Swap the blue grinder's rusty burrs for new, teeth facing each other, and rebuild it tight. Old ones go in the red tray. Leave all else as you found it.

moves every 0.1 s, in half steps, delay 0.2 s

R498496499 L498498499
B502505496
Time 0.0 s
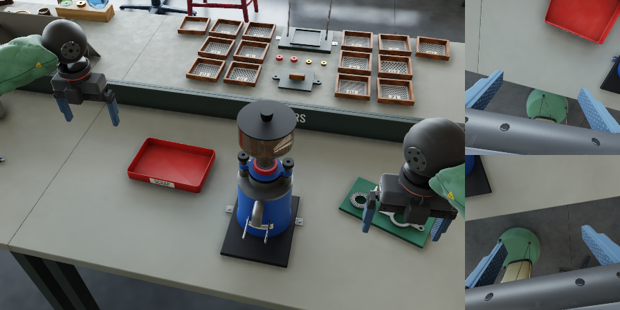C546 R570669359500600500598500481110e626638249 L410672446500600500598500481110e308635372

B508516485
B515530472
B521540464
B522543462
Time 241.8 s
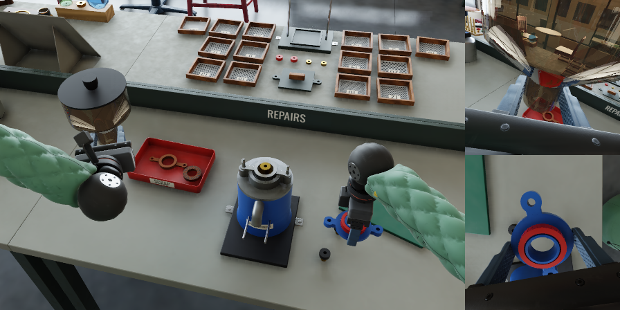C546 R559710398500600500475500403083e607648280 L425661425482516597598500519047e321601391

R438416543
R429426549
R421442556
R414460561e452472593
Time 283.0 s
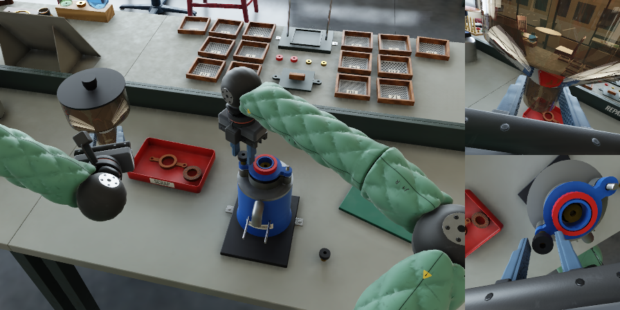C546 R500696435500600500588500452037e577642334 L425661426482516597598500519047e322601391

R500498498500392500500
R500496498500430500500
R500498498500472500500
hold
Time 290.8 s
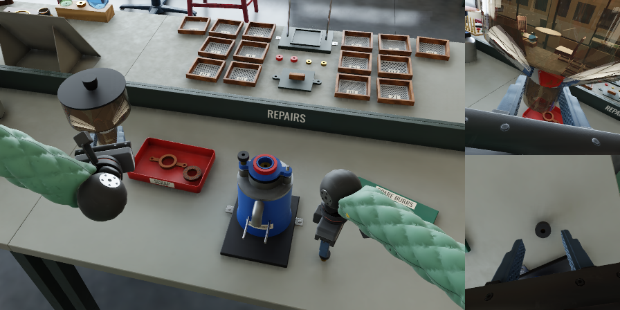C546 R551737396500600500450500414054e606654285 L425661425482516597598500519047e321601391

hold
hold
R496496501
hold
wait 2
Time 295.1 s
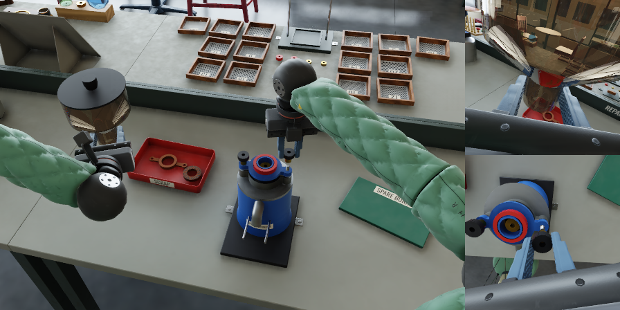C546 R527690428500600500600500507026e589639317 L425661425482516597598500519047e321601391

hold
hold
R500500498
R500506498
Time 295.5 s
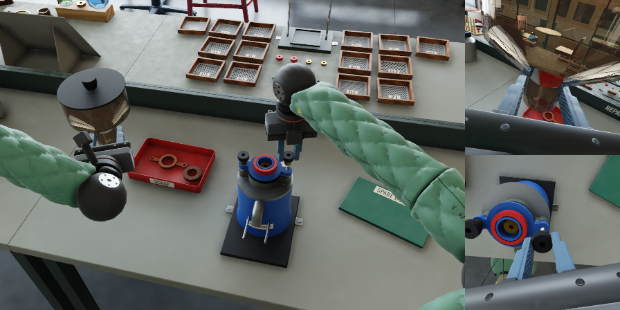C546 R527690428500600500600500507026e588639317 L425661426482516597598500519047e321601391

R497510497
R497510497
R498508499
R500508498
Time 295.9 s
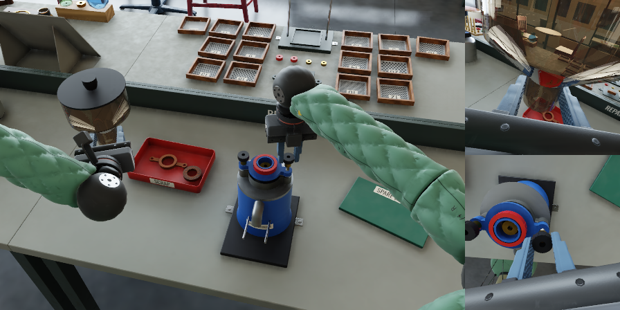C546 R527693428500600500600500507026e589640317 L425661426482516597598500519047e321601391

R498510499
R498508499
R498504499
R498500499500500500500
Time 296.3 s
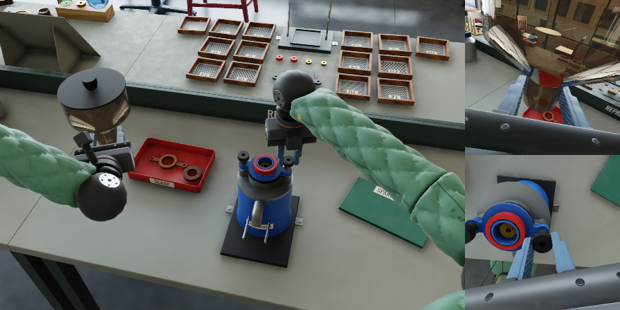C546 R527695428500600500600500507026e589641317 L425661425482516597598500519047e321601391

hold
hold
R498500499500546500500e491496512
R498500499500592500500
R498500499500614500500e488484511
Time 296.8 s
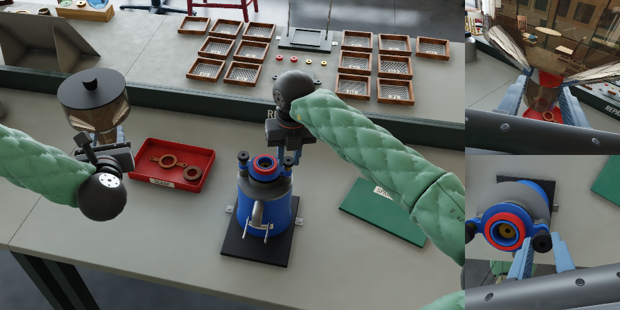C546 R527695428500600500599500486026e589641317 L425661425482516597598500519047e321601391

R498500499500614500500
R498500499500618500500
R498500499500618500500e490486509
R498500499500618500500
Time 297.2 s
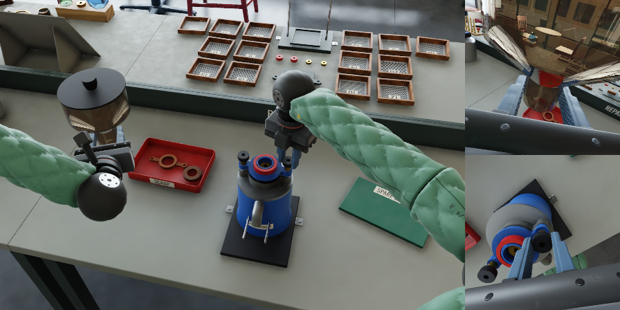C546 R527695428500600500566500425026e588637316 L425661425482516597598500519047e322601391

R498500499500616500500e488482509
R498500499500616500500
R498500499500616500500e488484509
R500500498500616500500
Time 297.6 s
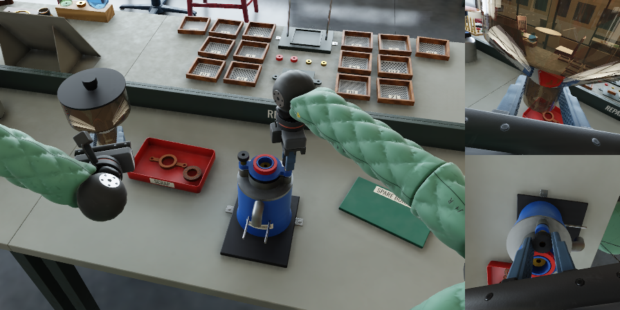C546 R527695428500600500479500402026e586632316 L425661425482516597598500519047e322601391

R500500498500616500500e486480509
R500500498500618500500
R498500499500618500500
R498500499500616500500e482480512
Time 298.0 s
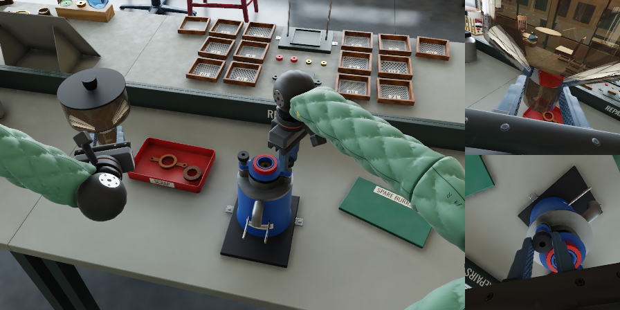C546 R527695428500600500414500449026e585627315 L425661425482516597598500519047e322601391

R498500499500614500500
R498500499500616500500e480474511
R500500498500616500500
R498500499500618500500
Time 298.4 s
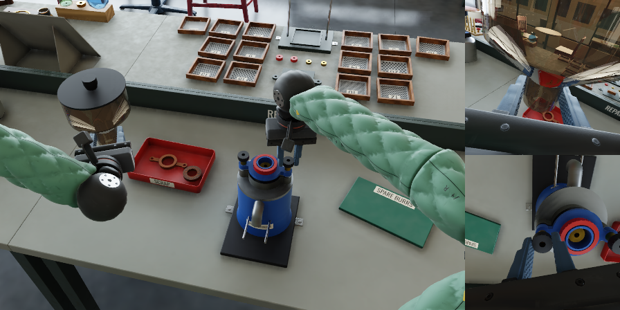C546 R527695428500600500402500518026e582621315 L425661425482516597598500519047e322601391

R498500499500614500500e476474514
R498500499500616500500
R498500499500616500500
R498500499500616500500e472472513
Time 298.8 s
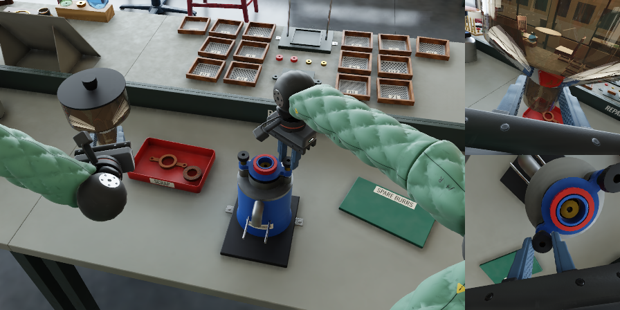C546 R527695428500600500456500590026e579614314 L425661425482516597598500519047e322601391

R498500499500616500500
R498500499500616500500
R498500499500608500500e467470516
R498500499500568500500
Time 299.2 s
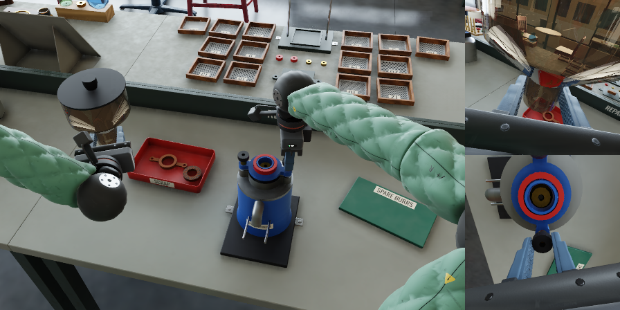C546 R527695428500600500536500593026e574607314 L425661425482516597598500519047e322601391

R498500499500528500500
hold
hold
R500496498500500500500
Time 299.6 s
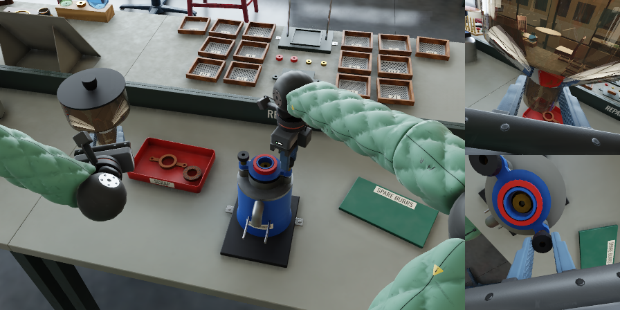C546 R527695428500600500555500584026e571603314 L425661426482516597598500519047e321601391

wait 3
R498498499500492500510e504522518
R496500499500480500500e517540519
R498500499500446500500e529558518
R498500499500410500500
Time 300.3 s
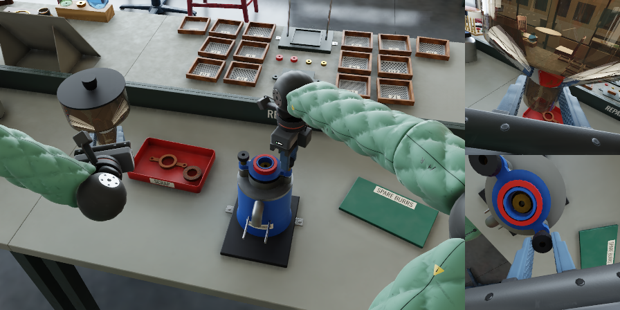C546 R527695428500600500550500587026e573605314 L425661425482516597598500519047e321601391

R498500499500388500500
R498500499500382502500
R498500499500384500500e515546519
R500498498500384500500
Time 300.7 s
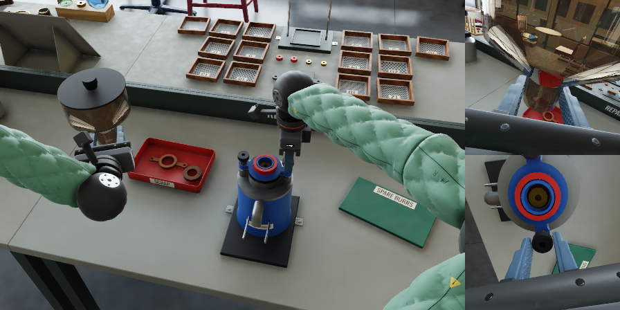C546 R527695428500600500492500600036e579615314 L425661426482516597598500519047e321601391

R497496497500386500500e510536516
R499496496500386500500
R498496499500384500500
R500498498500386500500e506538517
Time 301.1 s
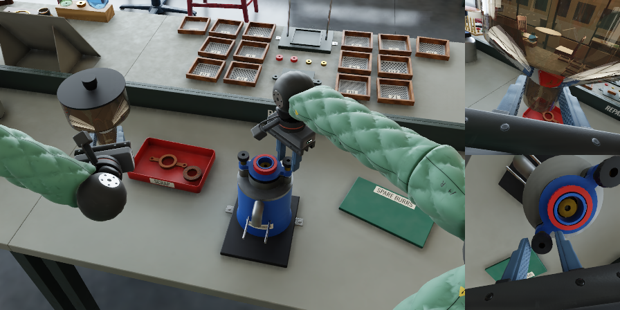C546 R527696428500600500422500563036e582622315 L425661426482516597598500519047e321601391

R500498498500388500500
R498496499500386500500e504532516
R498498499500384500500
R498496499500386500500e504530516
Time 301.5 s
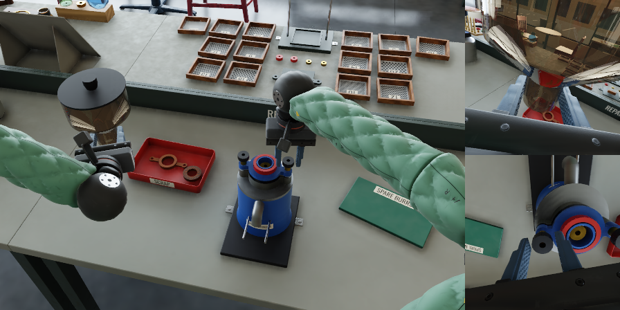C546 R527696428500600500403500476036e585628315 L425661426482516597598500519047e321601391

R500498498500384500500
R500496498500386500500e502528516
R500500498500384500500
R498496499500386500500e501528514
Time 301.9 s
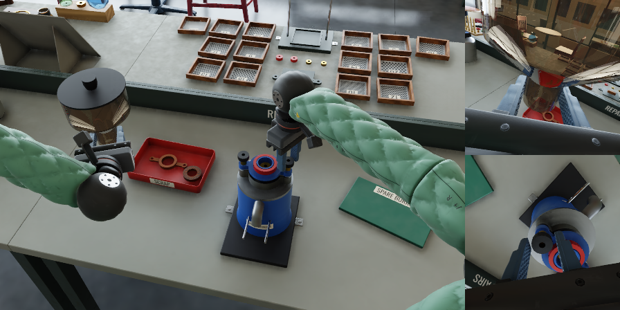C546 R527695428500600500442500418036e587633316 L425661425482516597598500519047e321601391

R498498499500386500500
R498496499500386500500e499524515
R498496499500386500500
R498496499500384500500e499526515
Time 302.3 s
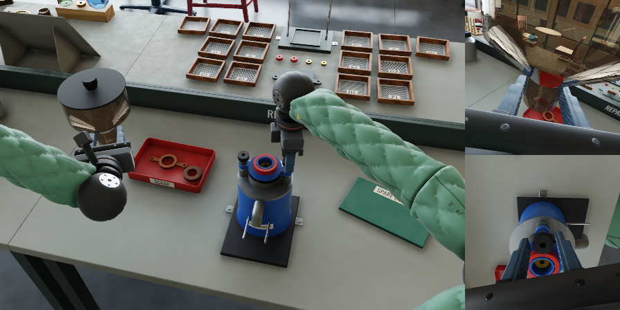C546 R527696428500600500529500404036e588637316 L425661425482516597598500519047e321601391

R498500499500386500500
R500496498500386500500e499522513
R499498496500388500500
R497496497500392500500
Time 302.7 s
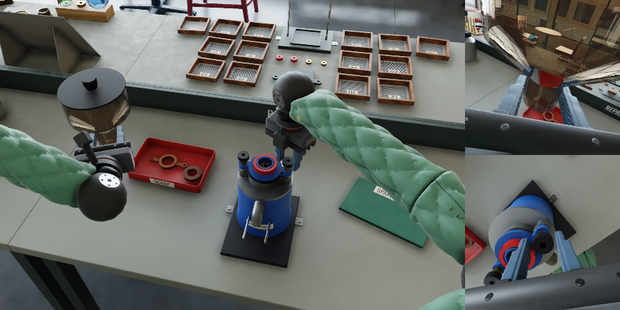C546 R527696428500600500590500456036e589642317 L425661426482516597598500519047e321601391

R498498499500428500500e495514514
hold
hold
hold
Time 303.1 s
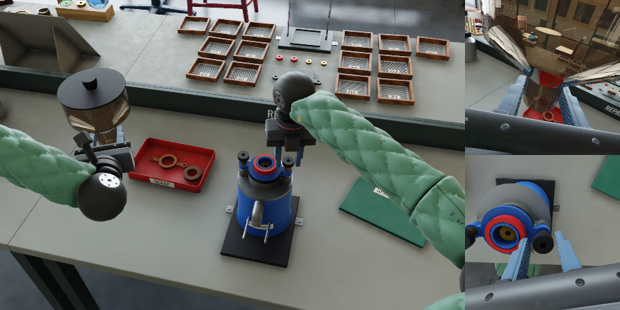C546 R527696428500600500600500506036e589643317 L425661425482516597598500519047e321601391

R498496499500506500463
R500496498500518500500
R500496498500554500500
R498496499500590500500
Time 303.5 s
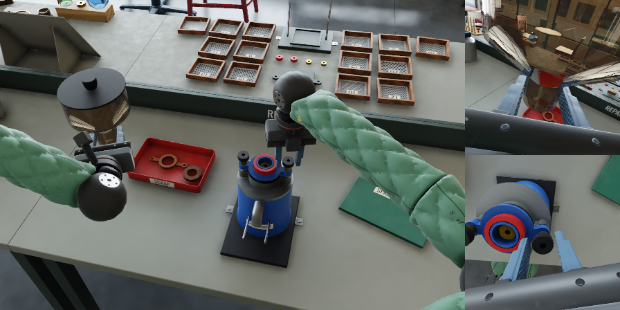C546 R527696428500600500600500501027e589643317 L425661425482516597598500519047e321601391

R498496499500610498500e490488511
R498496499500616498500
R498496499500616500500e490484509
R498496499500616500500
